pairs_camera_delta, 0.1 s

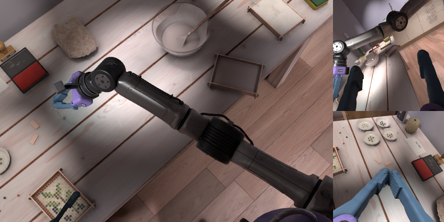R -303 -25 1059, -76 32 57, -12 -93 36, 0. L -176 242 880, 74 -60 29, 63 78 1, 100. Camera 1929, -2 -36 -93

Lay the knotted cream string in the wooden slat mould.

R: position x=+8 y=-10 z=-17 rotation rx=+0.1 ry=+1.1 rz=+2.4 grip=+1 | L: position x=+0 y=+0 z=+0
